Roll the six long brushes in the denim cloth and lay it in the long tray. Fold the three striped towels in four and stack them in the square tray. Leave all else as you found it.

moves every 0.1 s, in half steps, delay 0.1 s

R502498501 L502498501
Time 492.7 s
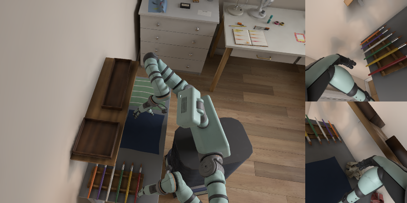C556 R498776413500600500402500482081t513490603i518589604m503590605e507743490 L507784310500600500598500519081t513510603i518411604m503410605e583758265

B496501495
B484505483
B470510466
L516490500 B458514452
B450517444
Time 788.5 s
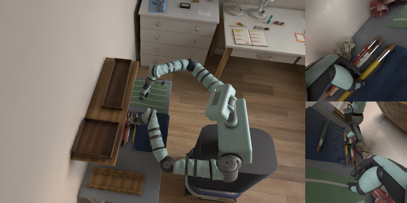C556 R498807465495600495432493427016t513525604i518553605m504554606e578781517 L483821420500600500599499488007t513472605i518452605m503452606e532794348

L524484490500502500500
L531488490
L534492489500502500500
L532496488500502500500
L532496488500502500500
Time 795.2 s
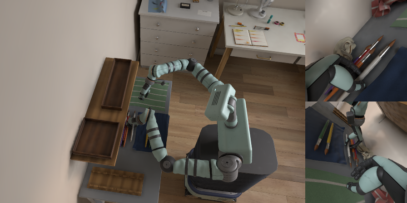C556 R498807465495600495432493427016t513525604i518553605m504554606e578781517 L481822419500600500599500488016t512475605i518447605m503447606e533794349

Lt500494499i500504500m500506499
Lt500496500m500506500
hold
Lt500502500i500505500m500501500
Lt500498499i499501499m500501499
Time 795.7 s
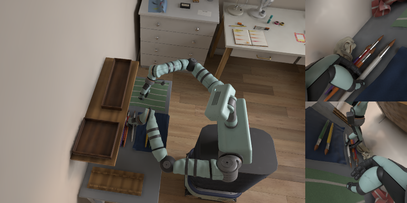C556 R498807465495600495432493427016t513525604i518553605m504554606e578781517 L481822419500600500599500488009t513472605i518450605m503451606e533794349

Lt501493498i499503499m500502499
Lt501491498m500502499
Lt501493498
Li500503499m500503499
Li500504499
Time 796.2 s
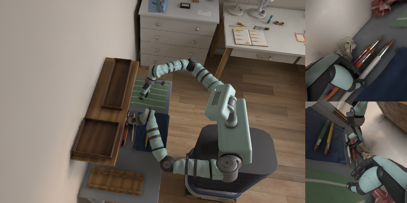C556 R498807465495600495432493427016t513525604i518553605m504554606e578781517 L481822419500600500599500488007t513471604i517450605m503451605e533794349

Lt500495499
L502492497
L501482498
L509478496500502500500
L521482491500506500500
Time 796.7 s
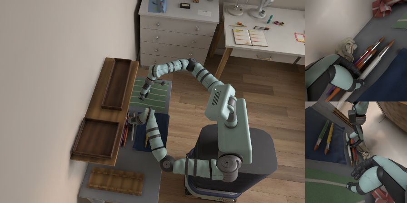C556 R498807465495600495432493427016t513525604i518553605m504554606e578781517 L481820419500600500599500488008t513472604i518451605m503452605e532794349

L528488486500508500500
L532492483500510500500
L532494483500508500500
L533496486500506500500
L533498486501506498500
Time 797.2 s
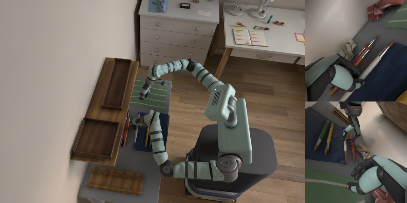C556 R498807465495600495432493427016t513525604i518553605m504554606e578781517 L488818416499600500598501481008t513472604i518451605m503452605e532795343

L532500483
L530502482
L532504483
L530506487t499494498
L530508491
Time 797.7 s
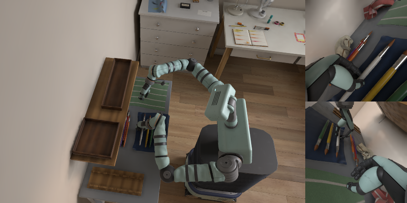C556 R498807465495600495432493427016t513525604i518553605m504554606e578781517 L496819412500600500598500479008t513472604i518451605m503452605e533797337

L528508495
L526502494
L521498496
L511496497t501493499i500504499
hold
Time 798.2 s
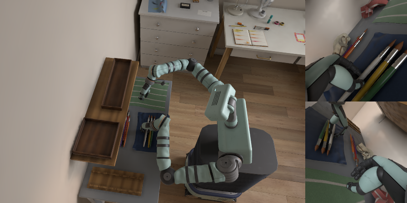C556 R498807465495600495432493427016t513525604i518553605m504554606e578781517 L502821411500600500598500479007t512471604i518451605m503452605e533799334

hold
hold
hold
hold
Lt500497499i500502499m500502499
Lt500500499i500501500m500501500
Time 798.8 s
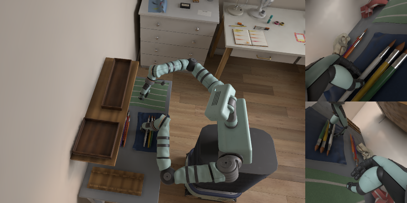C556 R498807465495600495432493427016t513525604i518553605m504554606e578781517 L502821411500600500598500479007t513471605i518451606m503452605e533799334

Lt500501500i500499500m500499500
Lt500501500i500498500m500498500
Lt500502500i500497500m500497500
Lt500503500i500497500m500497500
Lt500504500i500497500m500497500
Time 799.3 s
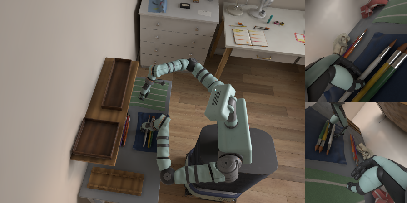C556 R498807465495600495432493427016t513525604i518553605m504554606e578781517 L502821411500600500598500479012t513473605i518449606m503449606e533799334

Lt500503500
hold
Lm500499500
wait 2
L501490498
L501478498
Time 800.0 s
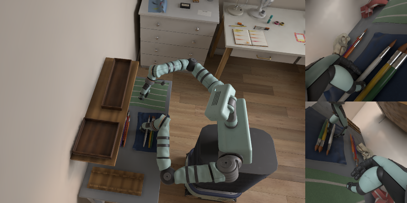C556 R498807465495600495432493427016t513525604i518553605m504554606e578781517 L502821411500600500598500479018t512476605i518446606m503447606e533799334

L489472499500498500500t500499500
L470474497500496500500
L452482496500494500500
L443488496500494500500t500499500
L441494495499492502500
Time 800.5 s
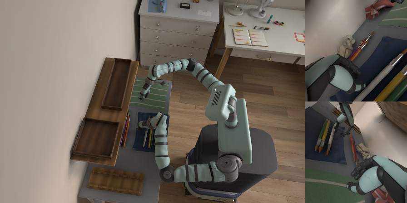C556 R498807465495600495432493427016t513525604i518553605m504554606e578781517 L496816411501600500598500481017t513476605i518446606m503447606e532795336

L441494495501492503500
L440496497502494501500
L442500498502494501500
L453502499
L465504501
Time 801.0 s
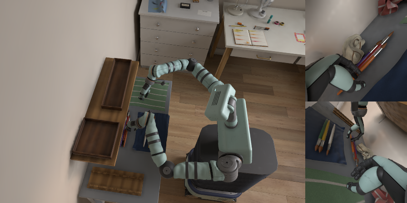C556 R498807465495600495432493427016t513525604i518553605m504554606e578781517 L479816410501600500599499488016t513475605i518446606m503447606e532793342

L479506500499500502500
L494502499
hold
hold
hold
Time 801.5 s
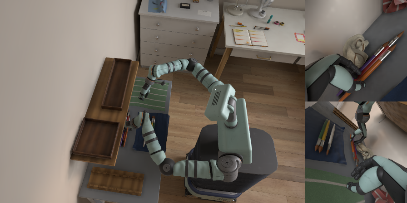C556 R498807465495600495432493427016t513525604i518553605m504554606e578781517 L473817411500600500599500488016t513475605i518446606m503447606e532792344

hold
L502504497
L504510497
L504510500
L505506503
L507502504m501500500
